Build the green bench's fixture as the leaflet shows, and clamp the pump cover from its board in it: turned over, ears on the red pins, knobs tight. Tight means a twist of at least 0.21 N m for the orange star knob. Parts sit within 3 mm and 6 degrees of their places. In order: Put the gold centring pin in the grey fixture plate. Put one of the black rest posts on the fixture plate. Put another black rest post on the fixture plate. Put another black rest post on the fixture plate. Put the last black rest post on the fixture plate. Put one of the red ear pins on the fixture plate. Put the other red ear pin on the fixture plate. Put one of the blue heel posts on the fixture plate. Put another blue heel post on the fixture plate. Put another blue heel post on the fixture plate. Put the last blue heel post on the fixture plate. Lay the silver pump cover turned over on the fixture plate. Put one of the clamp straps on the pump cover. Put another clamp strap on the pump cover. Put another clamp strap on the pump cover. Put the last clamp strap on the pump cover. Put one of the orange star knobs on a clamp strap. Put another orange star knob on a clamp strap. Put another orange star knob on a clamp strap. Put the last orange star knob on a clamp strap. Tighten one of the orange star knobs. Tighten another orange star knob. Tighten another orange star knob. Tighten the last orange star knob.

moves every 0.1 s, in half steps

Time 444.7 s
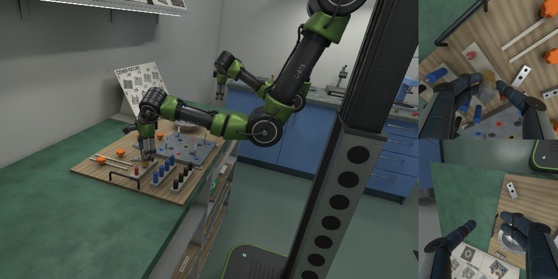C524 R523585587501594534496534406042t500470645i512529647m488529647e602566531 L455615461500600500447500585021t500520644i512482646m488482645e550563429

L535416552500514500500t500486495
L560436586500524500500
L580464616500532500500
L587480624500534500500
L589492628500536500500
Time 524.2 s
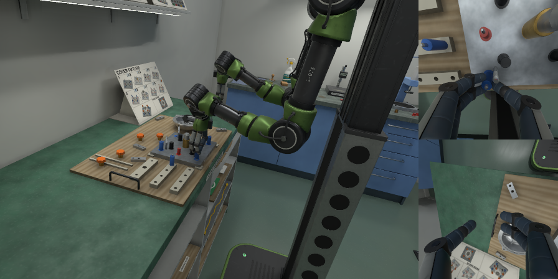C524 R524585587501594534496534406042t500470645i512529647m488529647e601566531 L503618487497600493547508588007t500513644i512488646m488491646e569566428

L503510499
hold
L501500498
hold
hold
Lt500495498i500506498m500504499
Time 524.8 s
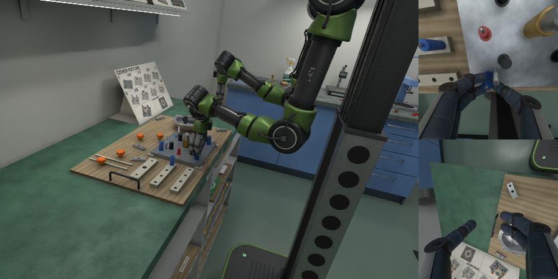C524 R524585587501594534496534406042t500470645i512529647m488529647e601566531 L503620487497600493547508588007t500514644i512488646m488491645e569566428

Lt500499500i500501500m500501500
Lt500501500i500498500m500498500
Lt500503500i500497500m500497500
Lt500504500i500496500m500496500
Lt500504500i500496500m500496500
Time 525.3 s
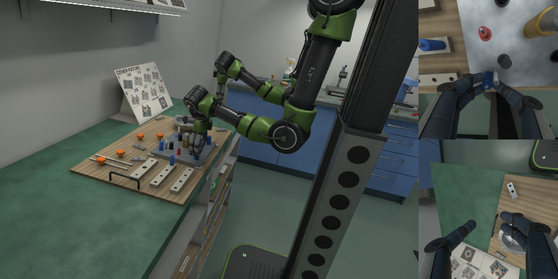C524 R524585587501594534496534406042t500470645i512529647m488529647e601566531 L503619487497600493547508588013t500517644i512485646m488488646e569566428

Lt500502500
Li500497500m500495500
Lt500501500m500495500
Lt500502501
Li500499500m500497501
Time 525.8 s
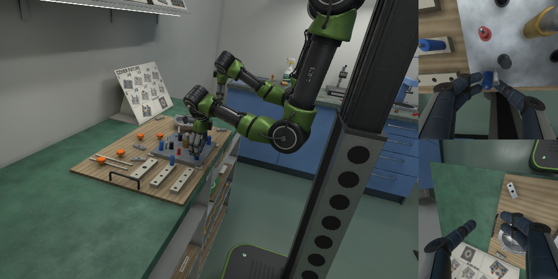C524 R524585587501594534496534406042t500470645i512529647m488529647e601566531 L503619487497600493547508588021t500519645i512481646m488482646e569566428

L503500499
L503490499
L503472499
L494446494500498500500
L481424485500492500500
L454424467503480499500t500503500i500497500m500497500
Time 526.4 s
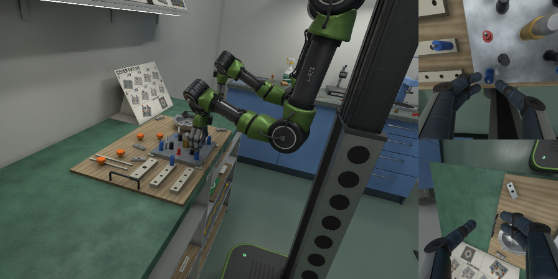C524 R524585587501594534496534406042t500470645i512529647m488529647e601566531 L502612486497600493545508589023t500521645i512480646m488480647e568566428

L423444445508466498500
L401476431511458497500t500503500i500497500
L394502427510458499500
L412520440507464499500
L441532458504476500500
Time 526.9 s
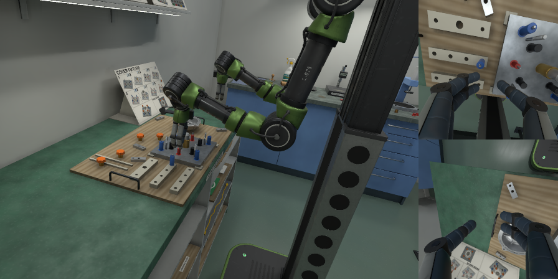C524 R524585587501594534496534406042t500470645i512529647m488529647e601566531 L485606475500600499523501597029t500524645i512477647m488477647e560565429

L471530477502486501500
L490520490
L499506497
hold
hold
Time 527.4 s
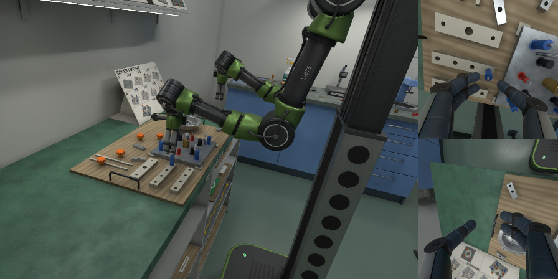C524 R524585587501594534496534406042t500470645i512529647m488529647e602566531 L479611471500600500514500599030t500524645i512477647m488477647e559565429

hold
hold
hold
L503518499
L503536499t500496500i500504500m500505500
L503550499t500491500i500508500m500508500
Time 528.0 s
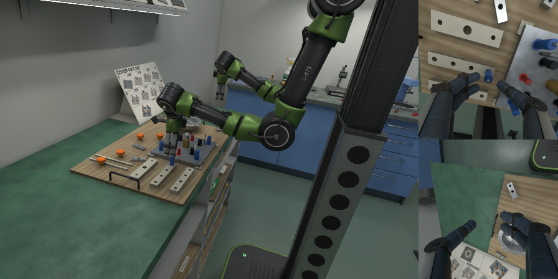C524 R524585587501594534496534406042t500470645i512529647m488529647e601566531 L479615471500600500514500599027t500522645i512479647m488479647e559565429

L503546499501500498500t500495499i500503499m500504499
L503532499t500498500i500502500m500503500
Lt500495500i500505500m500505500
Lt500496500i500504500
Lt500495500i500504500
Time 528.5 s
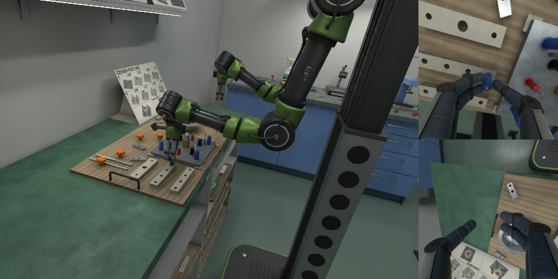C524 R524585587501594534496534406042t500470645i512529647m488529647e601566531 L479620471501600500514500599012t500515645i512485646m488486647e559565429

L502498501t500496499i500503499m500504499
L502496501t500492497i500506498m500507497
L502478501t500493497i500505498m500506497
L500456500t500492497i500506498m500507497
L502422501
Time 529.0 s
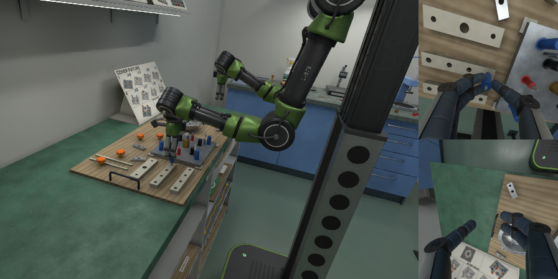C524 R524585587501594534496534406042t500470645i512529647m488529647e601566531 L479616471501600500514500599008t500513645i512487646m488488646e559565429

L501398510500504500500i500506498
L500394546500516500500t500492497i500507498m500507498
L498408590500530500500t500491496m500508497
L496440631498544499500i500508497m500509497
L496466651498550499500m500508497
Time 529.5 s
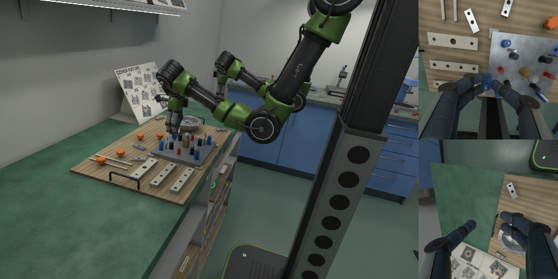C524 R524585587501594534496534406042t500470645i512529647m488529647e601566531 L478597487500600500532500595008t500512644i512487646m488488646e551563434

L495486660500554500500t500492497i500507497
L494494662502554501500
L494496662503554499500
L495500660503554499500
L496514647503550499500i500507498
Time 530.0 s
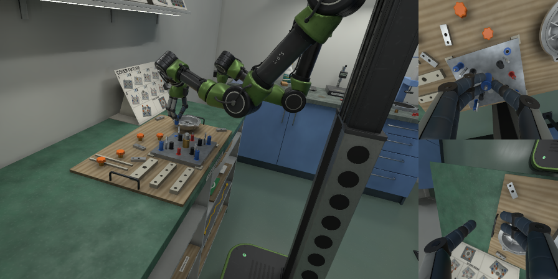C524 R524585587501594534496534406042t500470645i512529647m488529647e602566531 L477597522501600499567500574008t500512645i512487646m488488646e534553454

L498534627502544501500
L497560588502530501500
L500576550502518501500
L500578516
L502568501
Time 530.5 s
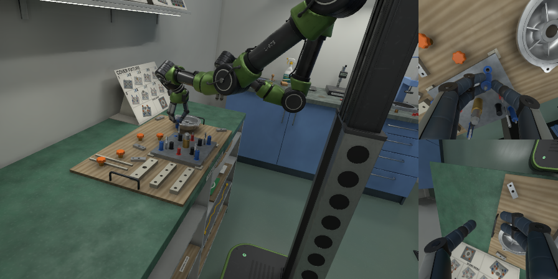C524 R524586588501594534496534406042t500470645i512529647m488529647e602566531 L476609537501600499579500561008t500512645i512487646m488488646e525540469

L501544494t500493498i500506498m500507498
hold
Lm500506498
Lt500494497
Lt500495498i500505498m500505498
